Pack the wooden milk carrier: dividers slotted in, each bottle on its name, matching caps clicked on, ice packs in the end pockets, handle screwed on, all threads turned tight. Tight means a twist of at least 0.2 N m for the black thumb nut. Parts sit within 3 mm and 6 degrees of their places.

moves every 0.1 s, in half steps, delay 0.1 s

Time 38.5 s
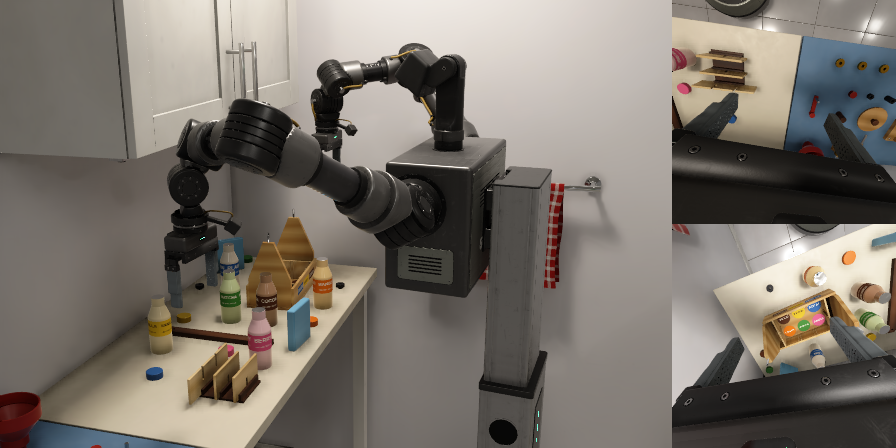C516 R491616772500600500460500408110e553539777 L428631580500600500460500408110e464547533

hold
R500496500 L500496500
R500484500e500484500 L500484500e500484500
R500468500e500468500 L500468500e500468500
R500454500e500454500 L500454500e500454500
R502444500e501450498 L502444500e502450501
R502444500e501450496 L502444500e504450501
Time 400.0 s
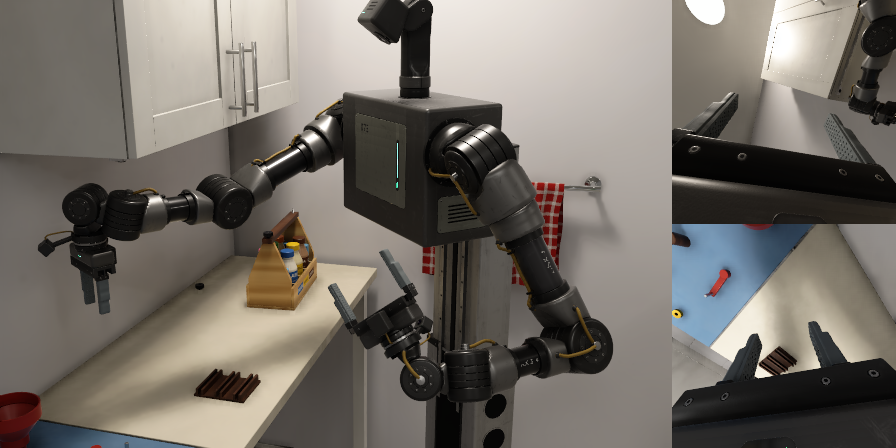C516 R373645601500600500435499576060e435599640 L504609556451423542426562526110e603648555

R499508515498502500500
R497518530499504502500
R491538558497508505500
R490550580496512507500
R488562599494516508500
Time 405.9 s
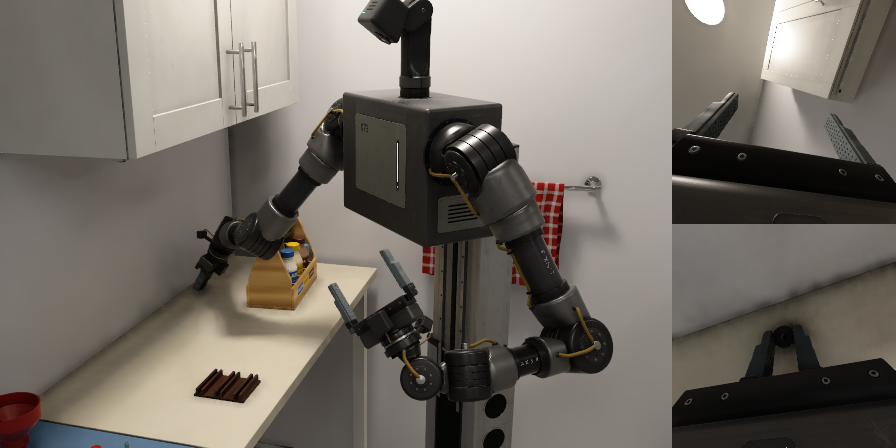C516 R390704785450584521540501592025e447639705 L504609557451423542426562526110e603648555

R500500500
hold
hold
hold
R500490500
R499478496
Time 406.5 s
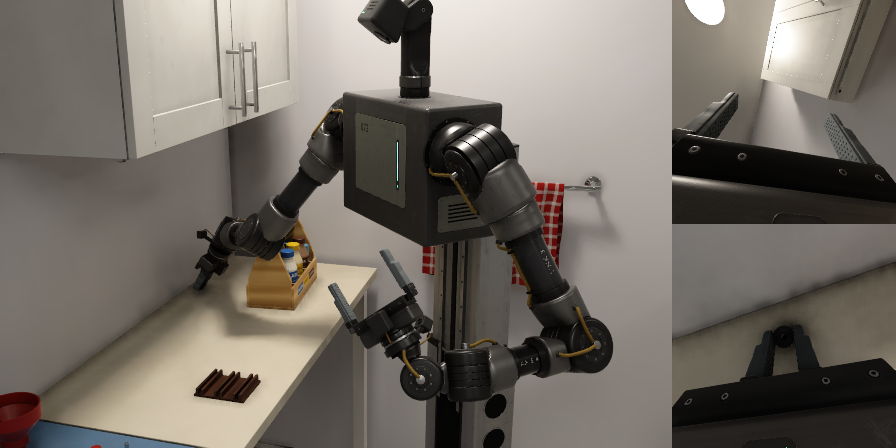C516 R390704785450584521540501592024e448640705 L504609557451423542426562526110e603648555

R494460475500498500500
R486444448500494500500
R479434425500490500500
R474434414500488500500
R472436404500486500500
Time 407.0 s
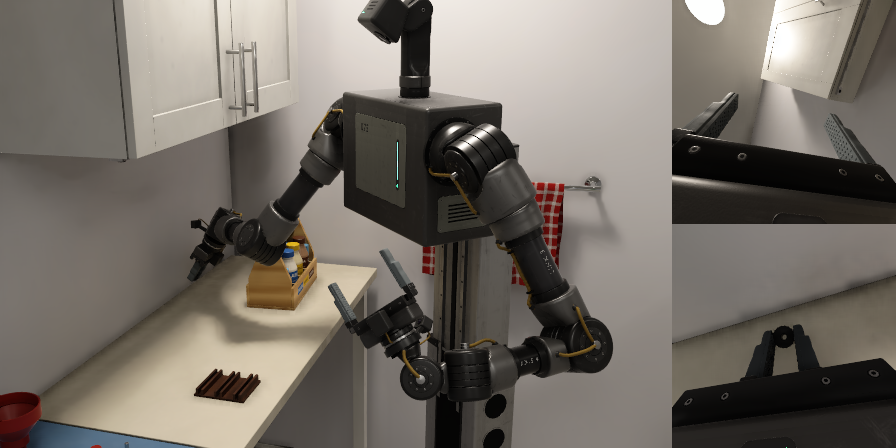C516 R387692775449584519536500593024e448641697 L504609556451423542426562526110e603648555

R469438402500486500500e534524468
R469440402500484498500
R472442404498484499500
R471442402498482500500
R469444400498482500500
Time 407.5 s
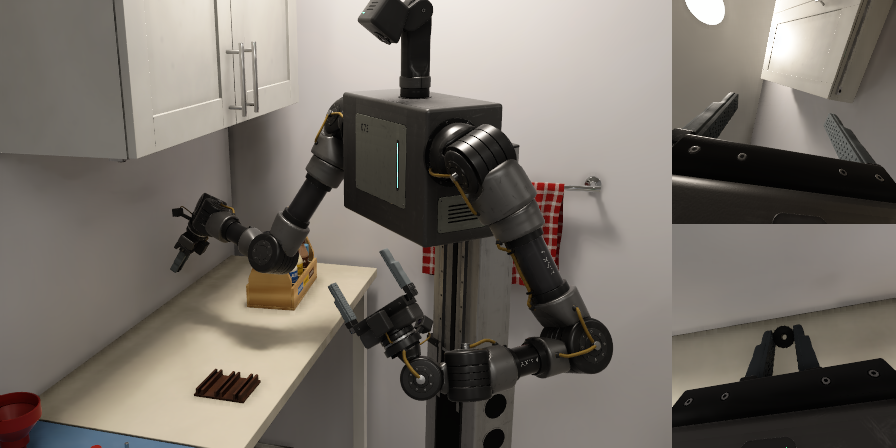C516 R380678753448584514525500597024e456647690 L504609556451423542426562526110e603648555

R469444400500482500500
R469446400500484500500
R468446399498484500500
R471448400498484500500
R470448398498484500500
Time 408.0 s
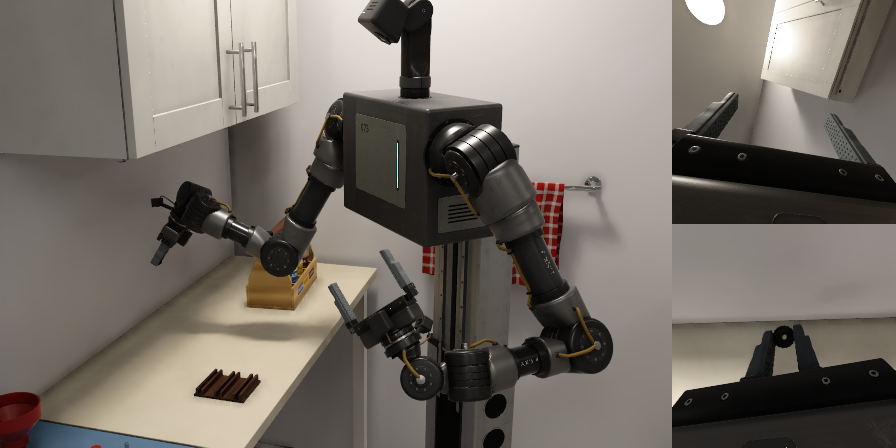C516 R372663725446584506511500599024e462650699 L504609557451423542426562526110e603648555

R471450400500484500500e476484522
R469450402500486498500e467478510
R471452408500486498500e462476503
R473458420498490500500e462478496
R479468435498492500500
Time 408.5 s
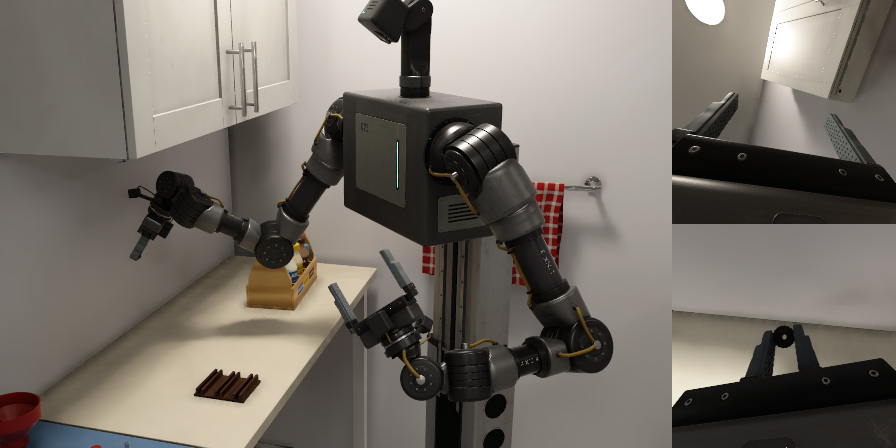C516 R365651701446584499498500600024e455645705 L504609556451423542426562526110e603648555

R486478456
R492486473500496500500
R495494489
R499498496
hold
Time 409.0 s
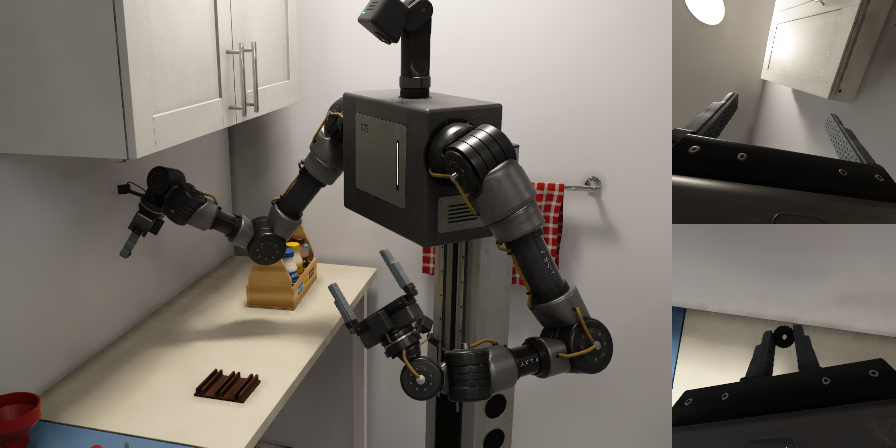C516 R362647693446584497495500600024e450642704 L504609556451423542426562526110e603648555

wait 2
B499500497
B496500489
B491500476
R503498505 B486500463
R504498507 L503498505 B482501451
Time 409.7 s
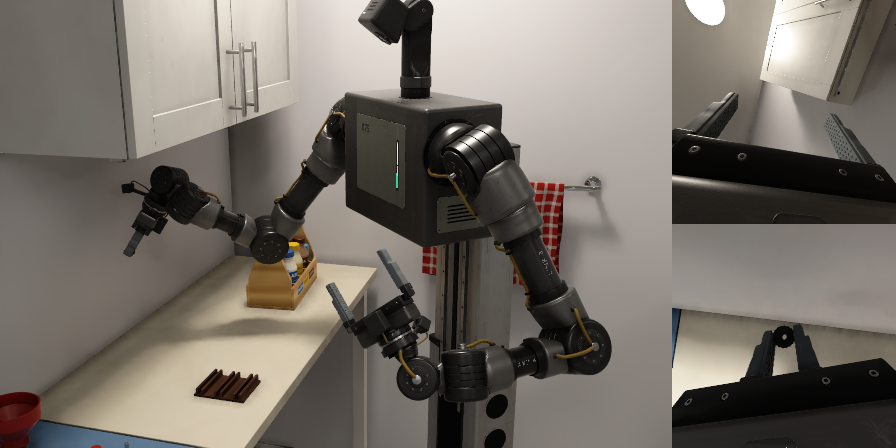C516 R364647696446584498497500600024e454642707 L503609557452423543426562527110e602648554

L503498505 B478501441
R503498503 B475502433
L500500500 B472502426
R502498501 B471502422
B470502421
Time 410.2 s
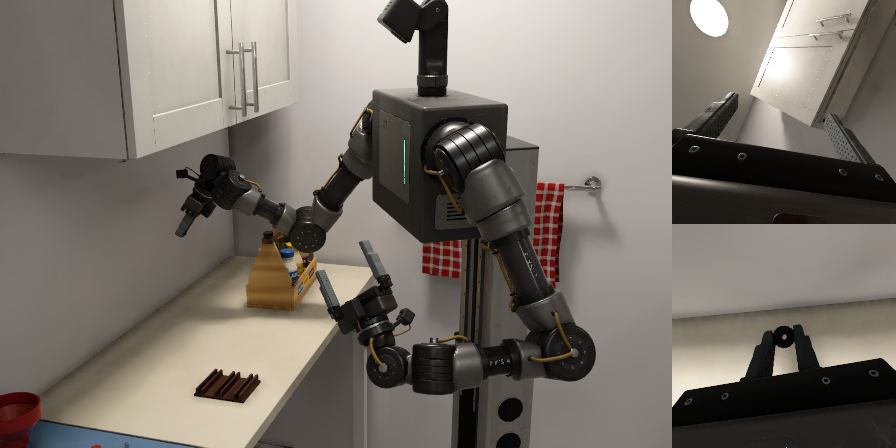C516 R393647742447584511520500598024e481642730 L497609574463423553434562543110e593648549

R502500501 B469502419
B470502419
B471502422
B474502430
R497500497 B476502438
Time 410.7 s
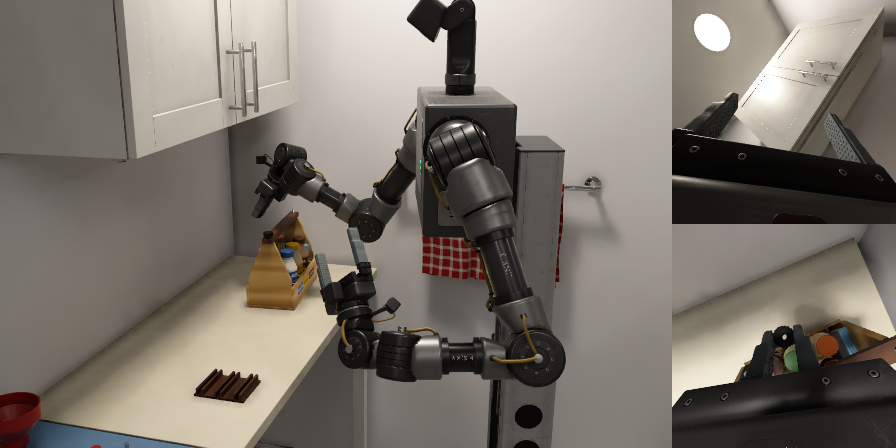C516 R438647783451584524544500590024e523642750 L495609594478423560448562559110e580648545

B480501448
B484501458
R497500497 B489501470
R496500499 B494501482
R494500499
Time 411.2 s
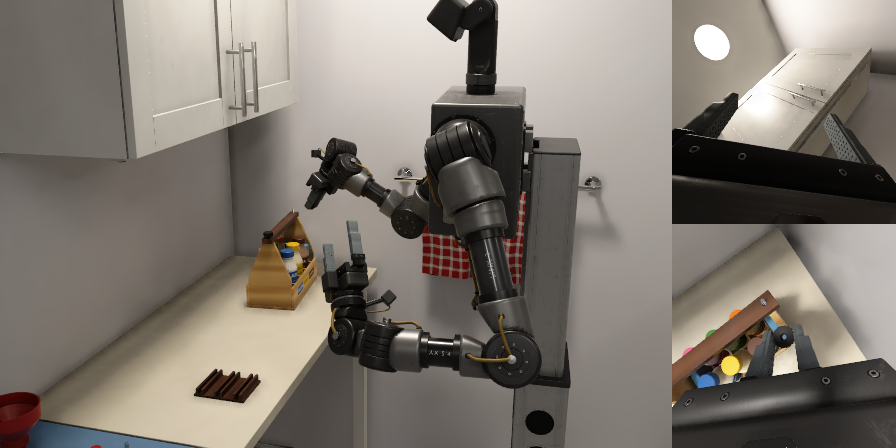C516 R477647805456584533561501580024e552642756 L497609609490423563460561568110e571648544

R494500499 L497500497
L497500497
hold
hold
R492494502500496500500 B500500500
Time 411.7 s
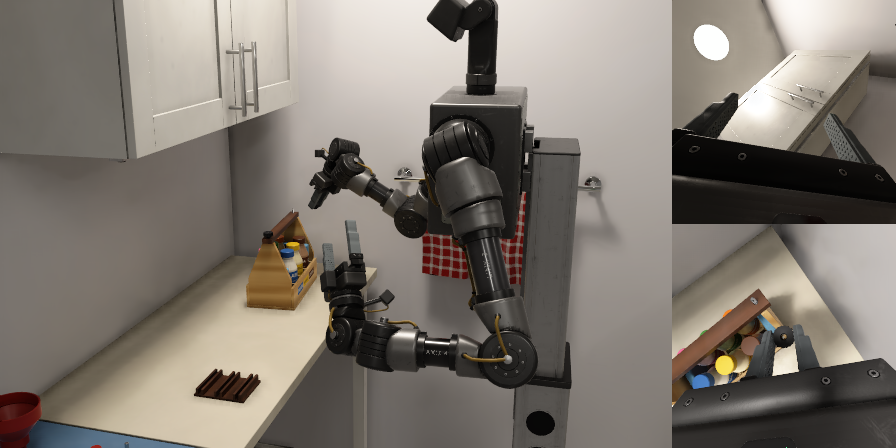C516 R480647806458584534562500578024e553642756 L497609610491423564461562569110e571648544

R476488503500492500500
R454480505500484500500
R440478506500476500500
R432480509500472500500
R436492509500474500500
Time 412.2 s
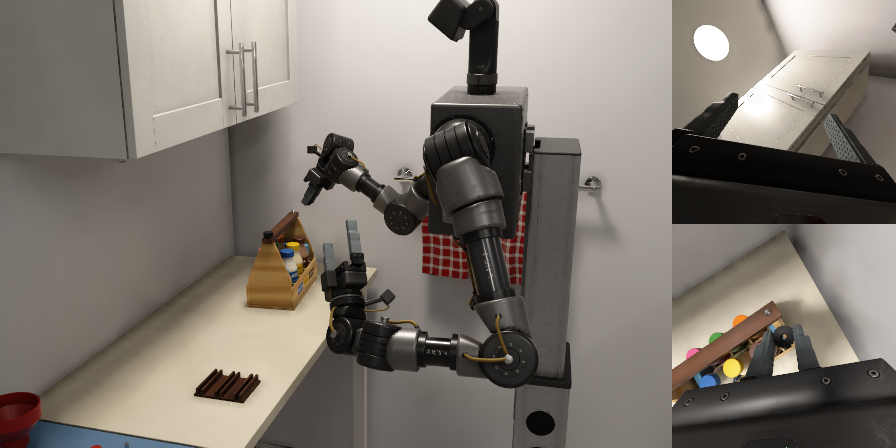C516 R472643807454584529554500584024e544639754 L497609610491423564461562569110e571648544

R454504506502480501500
R476514502502488501500
R494512501502494501500
R500506500500498500500
hold
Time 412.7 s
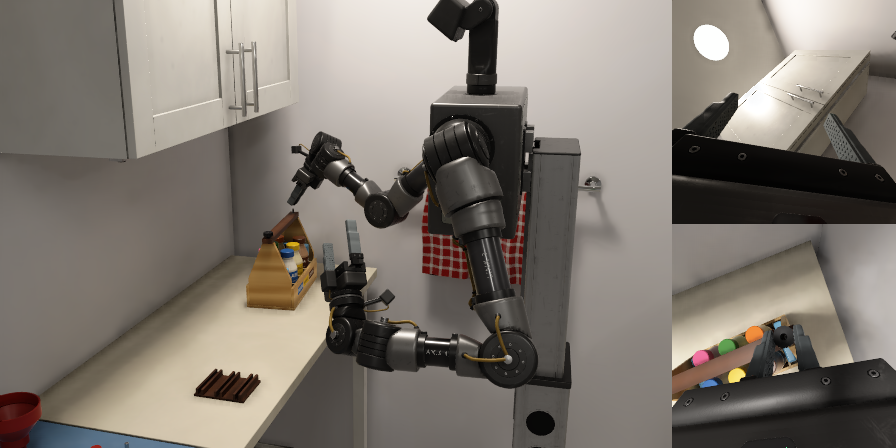C516 R462644809450584522540500592024e532634747 L497609610491423564461562569110e571648544

R500500500
hold
R500502500
R500506500
R500512500
R498518500
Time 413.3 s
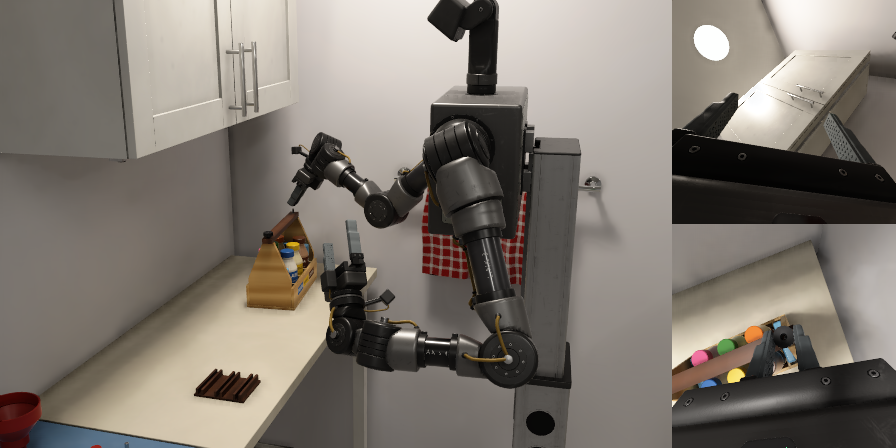C516 R462645809450584522540500592024e532634747 L497609610491423564461562569110e571648544

R498518500
R500514500
R500508500
hold
hold
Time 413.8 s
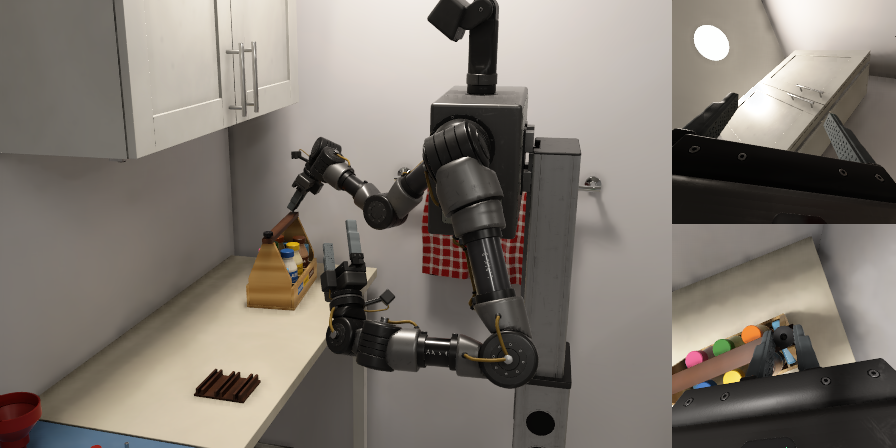C516 R462648809450584522540500592024e531634745 L497609610491423564461562569110e571648544

hold
R502502500
R502504500
R500506500
R500506500500500500512
R500504500
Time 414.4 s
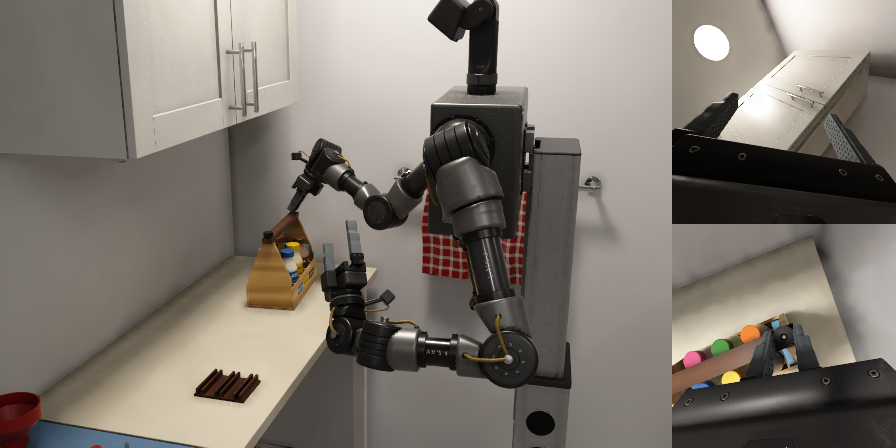C516 R462649809450584522540500592024e531634744 L497609610491423564461562569110e571648544

R500502500
hold
hold
R500500500496500493500
R500502500492500485500
R500502500490500474500
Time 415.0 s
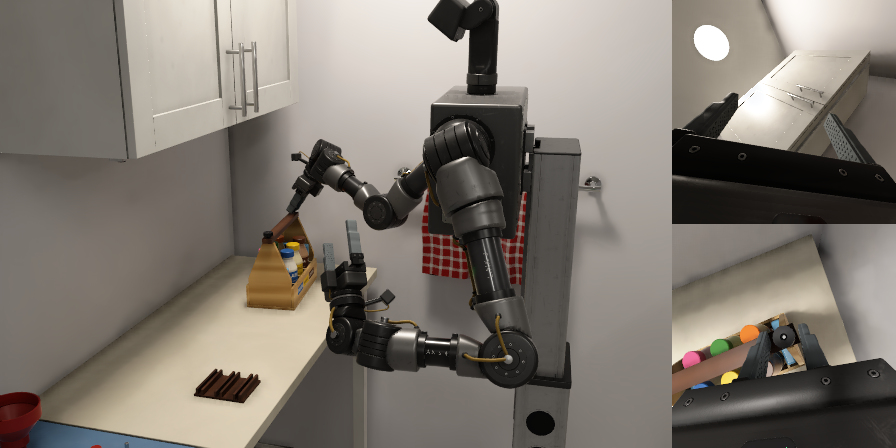C516 R462650809451585521540500592036e531634745 L497609610491423564461562569110e571648544

R500504500486500466500
R500504502483500463500
R502504500481500461500
R501502498483500463500
R501500498484500465500
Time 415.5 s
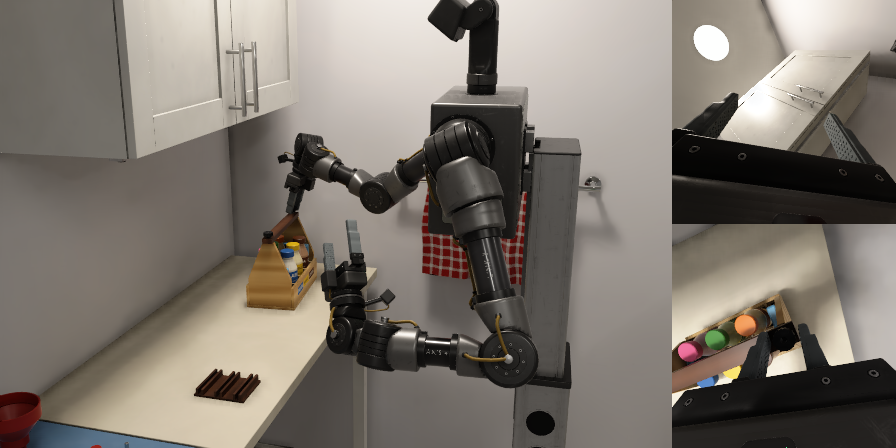C516 R462651809477597510540500592036e528623758 L497609610491423564461562569110e571648544

R502498500487500470500
R502498500491492478500
R502500500495458487500
R500500500499418494500
R500500500500394500500
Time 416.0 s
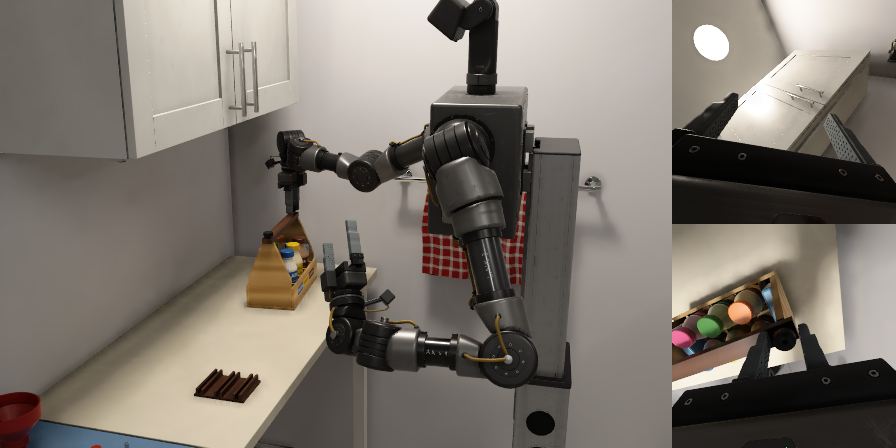C516 R463651809500600500531500595036e521610763 L497609610491423564461562569110e571648544

R500500500500390502500
R500500500500392502500
R500500500500390500500
R500500498500390500500
R500498500498392500500
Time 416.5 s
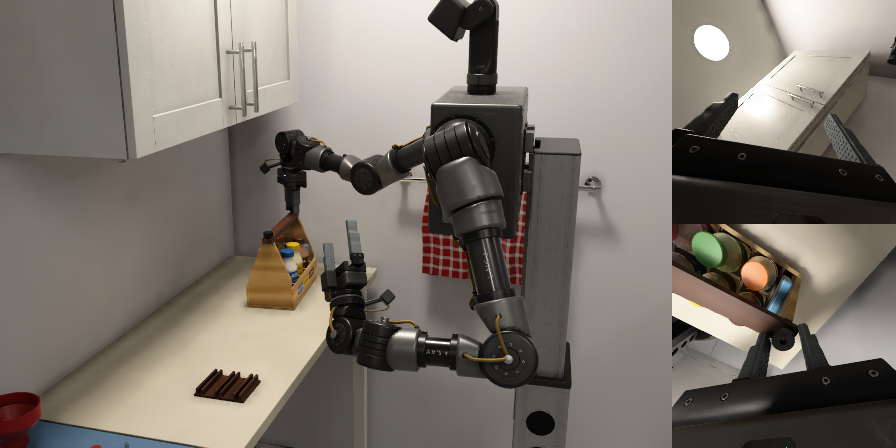C516 R463651809500600500450500587036e523613762 L497609610491423564461562569110e571648544

R500500500498390500500
R500500500500392500500
R500500500500392500500
R500500500500392500500
R500498500500390500500
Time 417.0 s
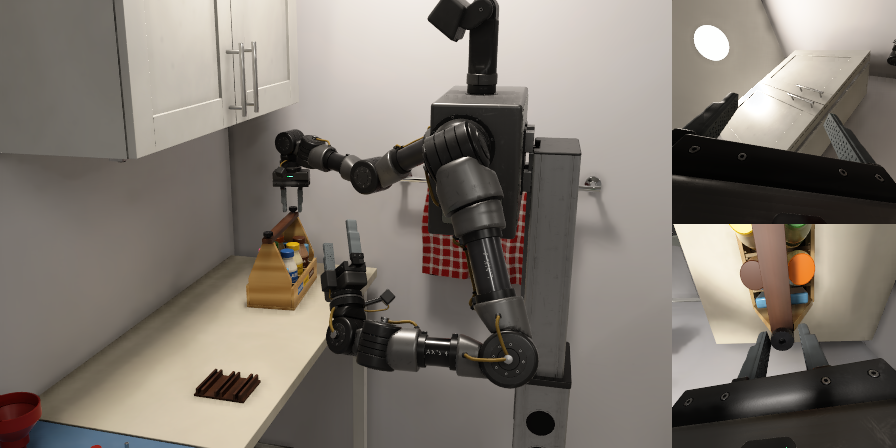C516 R462651808500600500401500510036e523613762 L497609610491423564461562569110e571648544

R502500500500392500500e496484509
R502500500500392500500
R500500500500398500500
R500500500500432500500
hold
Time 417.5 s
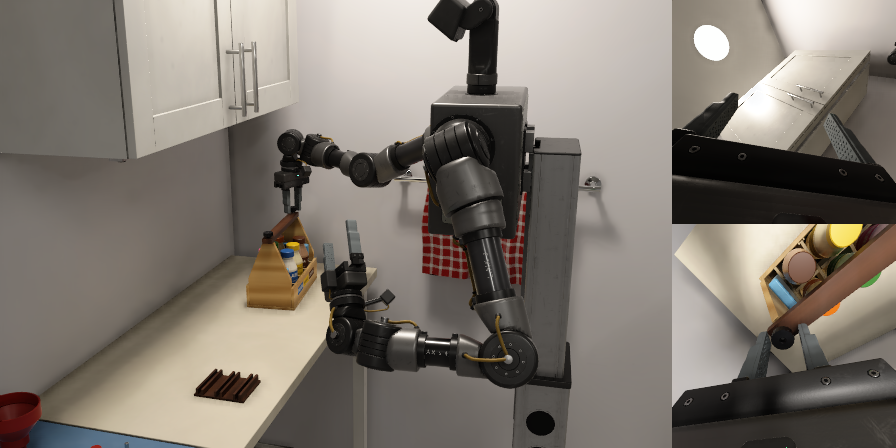C516 R463651808500600501441500419036e522609764 L497609610491423564461562569110e571648544

R500498500
R500498500500502500464
hold
hold
hold
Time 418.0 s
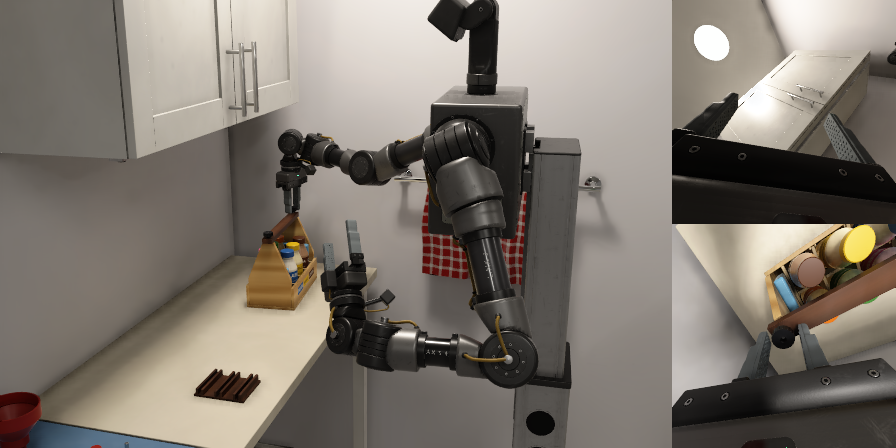C516 R463651809500600501451500413036e522608765 L497609610491423564461562569110e571648544

hold
hold
R500500498500506500500
R500500498498544500500
R500500498498588500500
R500500498500614500500
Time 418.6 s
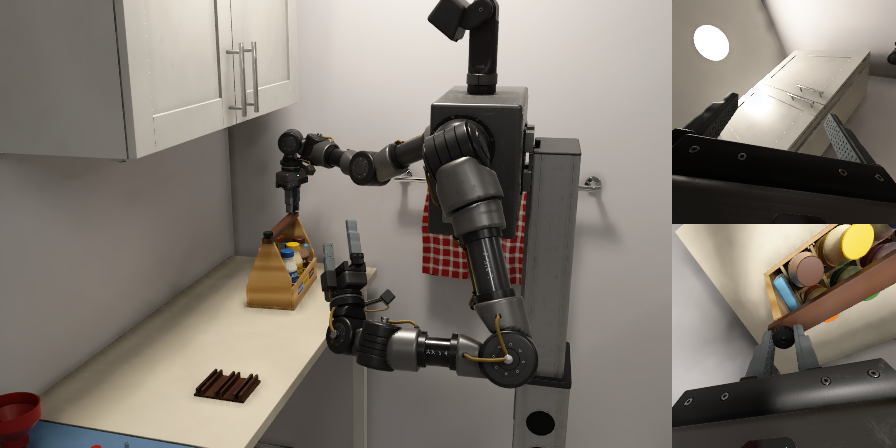C516 R463651809500600500447500415025e522609765 L497609610491423564461562569110e571648544

R500500498500618500500
R500500498500620500500
R498500499500620500500
R498500499500620500500
R498500499500620500500
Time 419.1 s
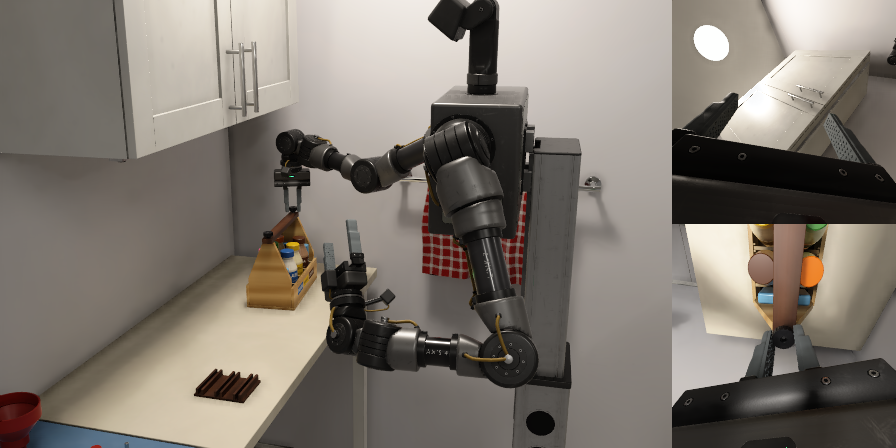C516 R463651809500600500400500494025e523613762 L497609610491423564461562569110e571648544

R498500499500620500500
R496500499500620500500
R496500499500618500500
R496500499500620500500
R496500499500618500500e494492499
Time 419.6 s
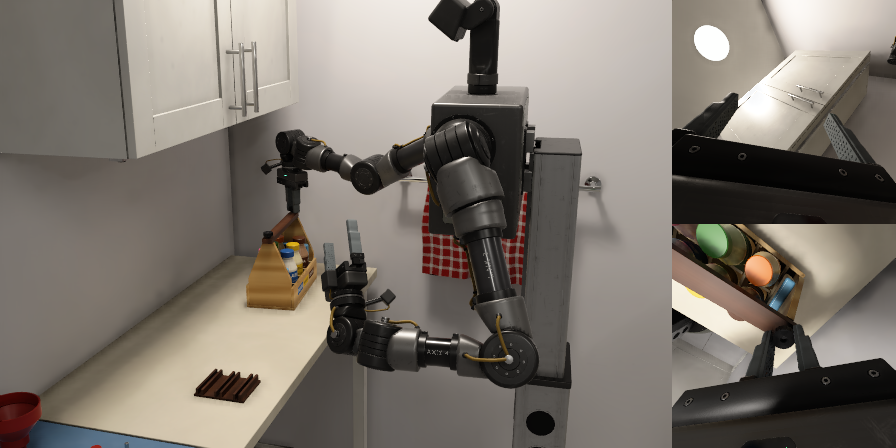C516 R463651809500600500451500587025e522612762 L497609610491423564461562569110e571648544

R496500499500618500500
R496500499500620500500
R496500499500620500500
R496500501500620500500e472460496
R496500501500612500500e461442491
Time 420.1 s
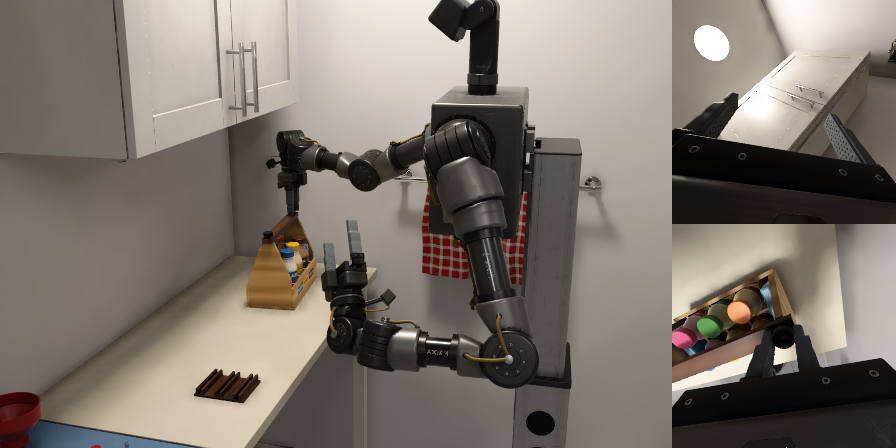C516 R463651808500600500539500592025e520609763 L497609610491423564461562569110e571648544

R496500501502576500500
hold
R498500500500506500500
hold
hold
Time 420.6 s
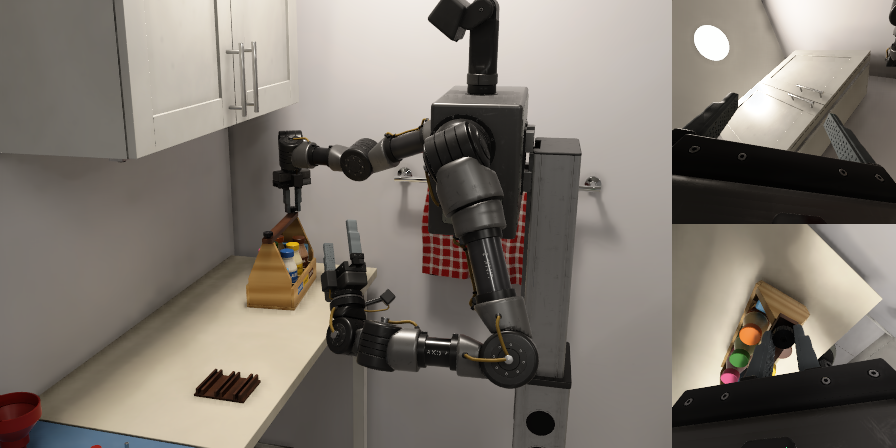C516 R463651808500600500586500551025e515601761 L497609610491423564461562569110e571648544

R498498500500500500511
hold
hold
hold
hold
hold
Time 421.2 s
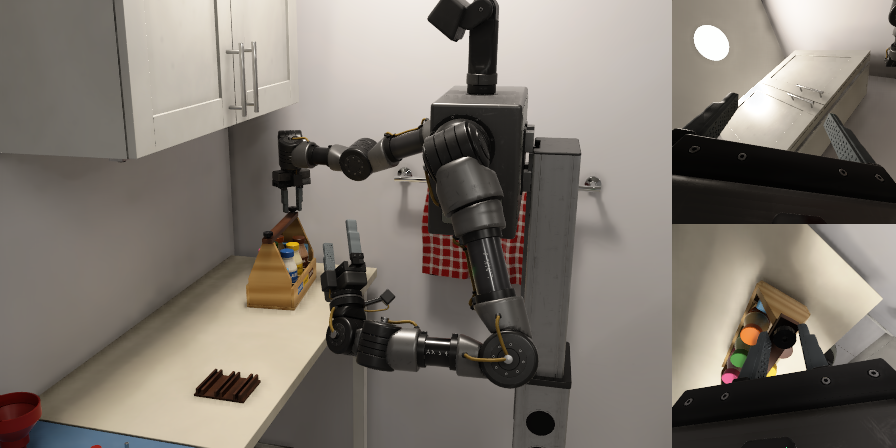C516 R462651808500600500586500551036e515601761 L497609610491423564461562569110e571648544

R500500502500478500500e498496500
R500500502500436500500
R500500500500402500500
R502502500500390500500
R502502500500390500500
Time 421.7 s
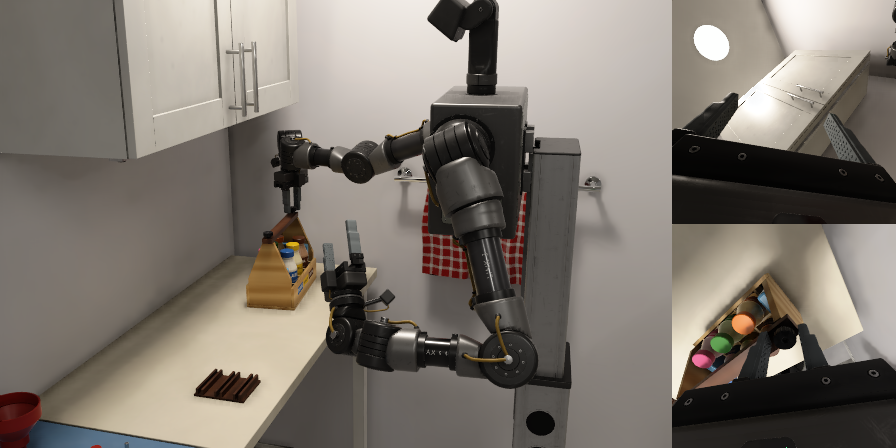C516 R462651808501600500554500584036e516603762 L497609610491423564461562569110e571648544

R500500500500390502500
R500498500499390502500
R500500500498388500500
R500500500500390500500
R500502500500392500500
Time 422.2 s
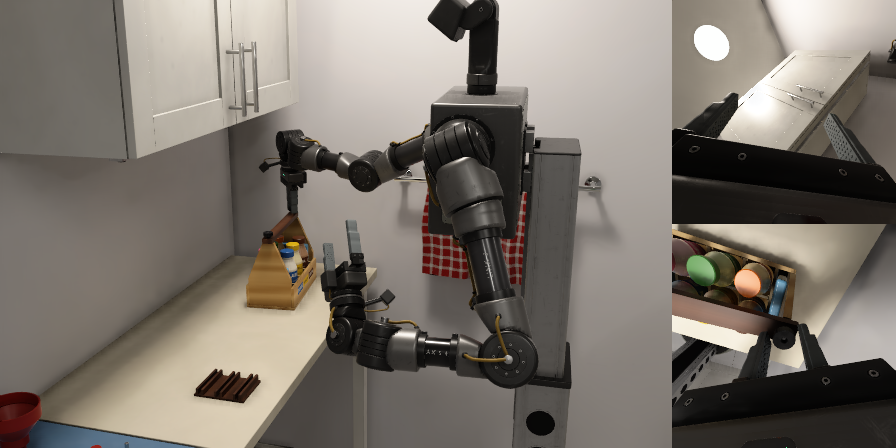C516 R463651809500600500471500596036e521610763 L497609610491423564461562569110e571648544

R500500500500388500500
R500500500500390500500
R500500500500388500500
R500500500498390500500
R500498500498388500500
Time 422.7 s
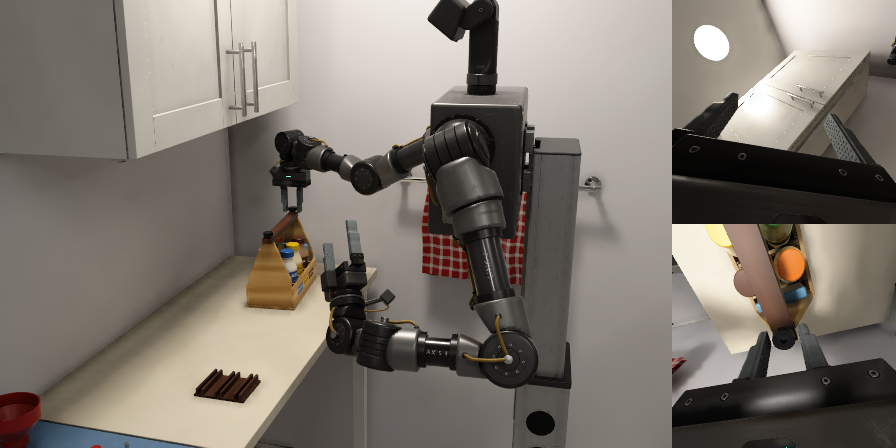C516 R463651809500600500405500532036e523613762 L497609610491423564461562569110e571648544

R500498500500390500500
R500500500500388500500
R500500500500392500500
R500500500500412500500
R502500500500452500500
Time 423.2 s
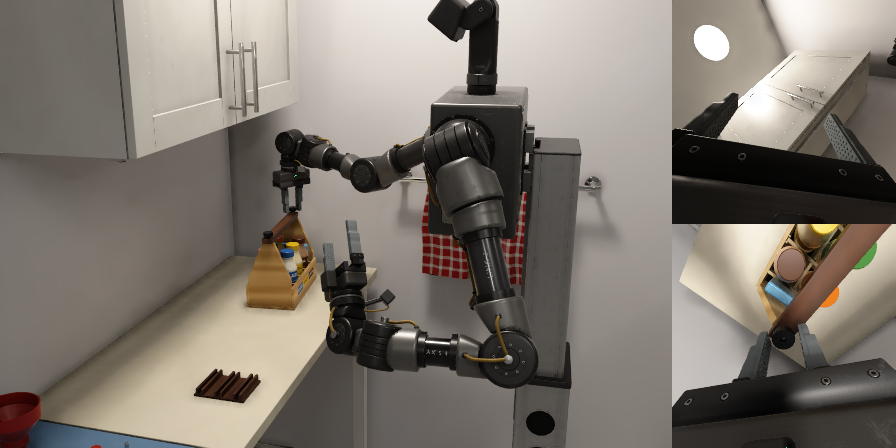C516 R462651809500600500420500441036e522612763 L497609610491423564461562569110e571648544

hold
hold
R500500498500502500464
hold
R500500500
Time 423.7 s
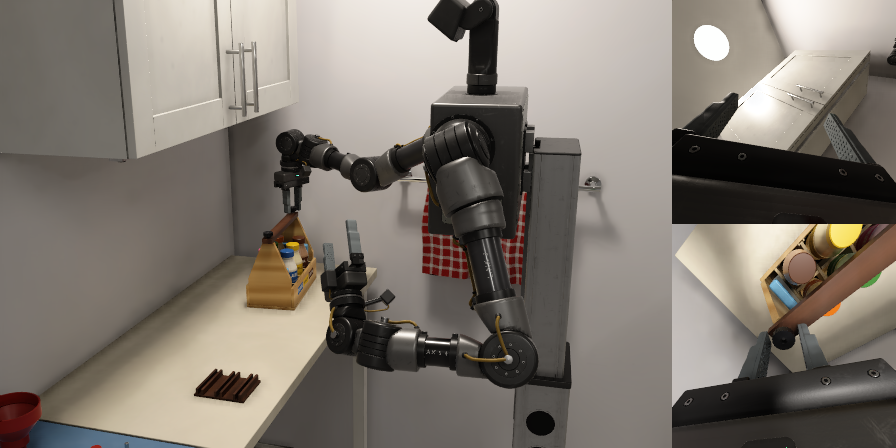C516 R463651808500600500434500425036e522612763 L497609610491423564461562569110e571648544

hold
hold
hold
R500500500500524500500
R500500500498568500500
R500500500500602500500
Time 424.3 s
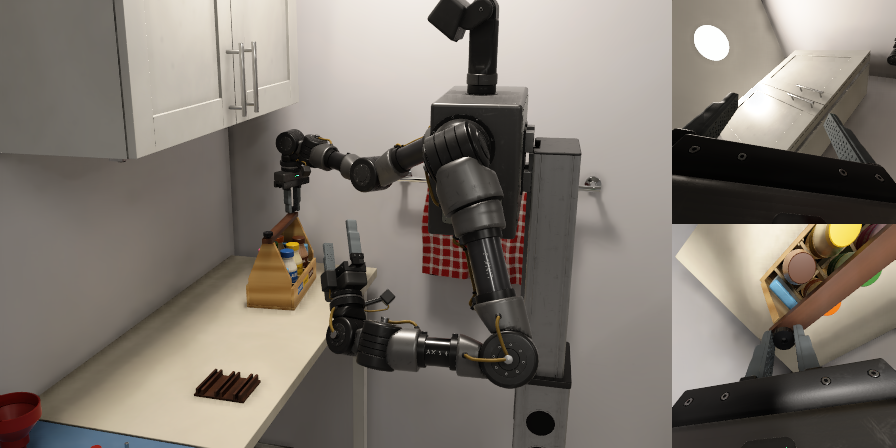C516 R463651809500600500433500426025e522612763 L497609610491423564461562569110e571648544

R500500500500614500500
R500500500500618500500
R500500500500618500500
R500500500500618500500
R500500500500616500500
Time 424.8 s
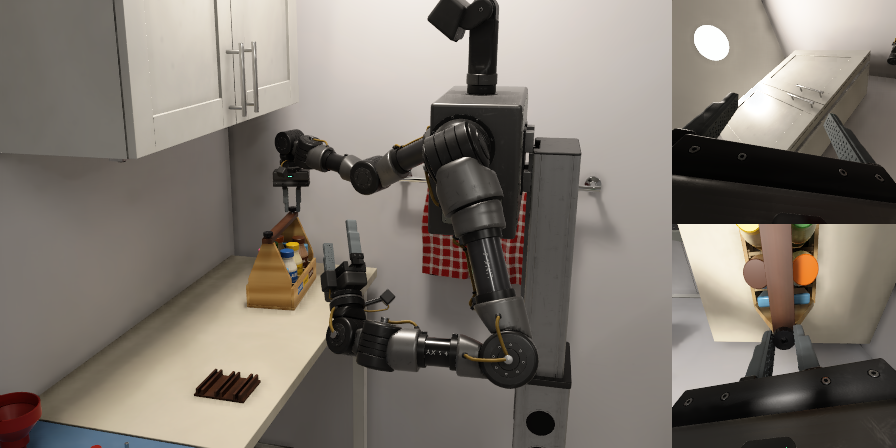C516 R463651808500600500401500516025e523613762 L497609610491423564461562569110e571648544

R500500500500618500500
R500500500500618500500
R500500500500618500500e494490501
R500500500500618500500
R500500500500618500500
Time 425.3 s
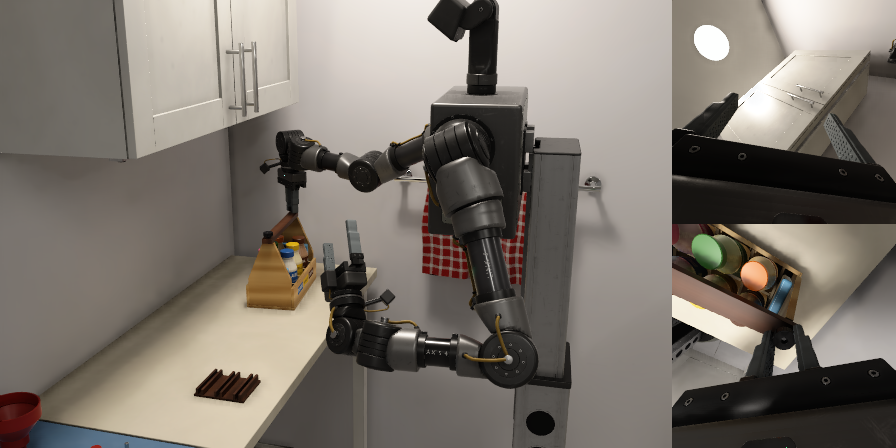C516 R462651809500600500461500592025e521610763 L497609610491423564461562569110e571648544

R500500500500618500500
R500500500500618500500
R500500500500618500500
R500500500500618500500e462442488
R500498500500616500500e453418484
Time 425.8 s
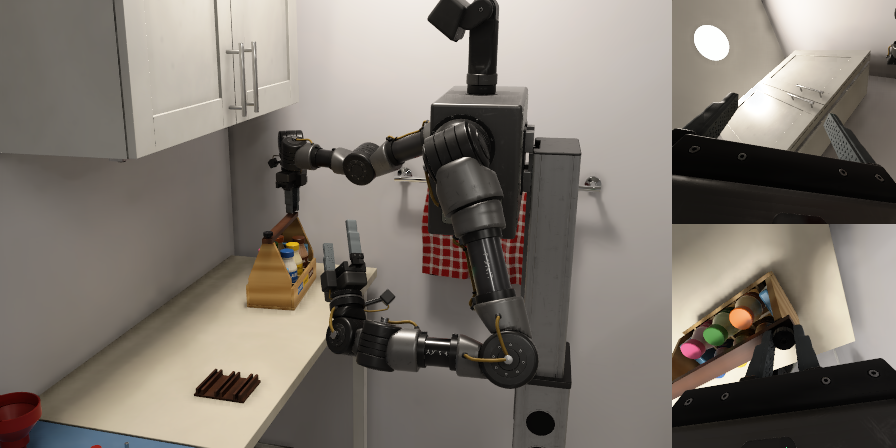C516 R462651809500600500559500581025e517604762 L497609610491423564461562569110e571648544

R500498500500594498500
R500498498500550498500
hold
R502498500500500500500
hold
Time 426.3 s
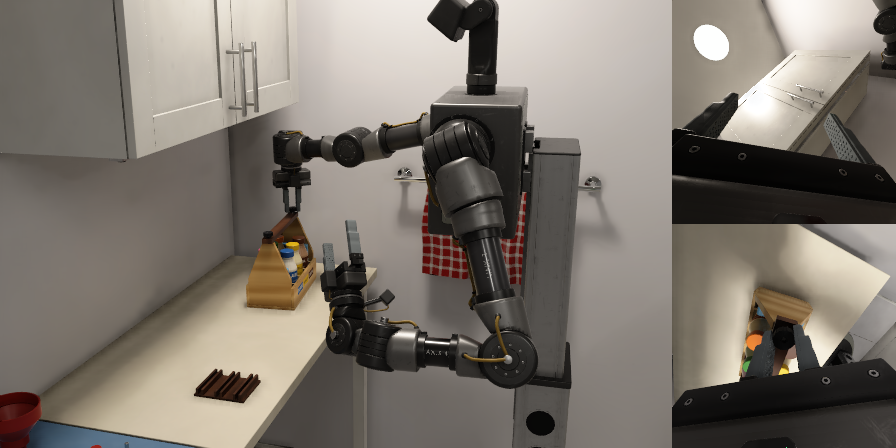C516 R463651809500600500595500531025e510592760 L497609610491423564461562569110e571648544

hold
hold
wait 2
R501496498
hold
hold
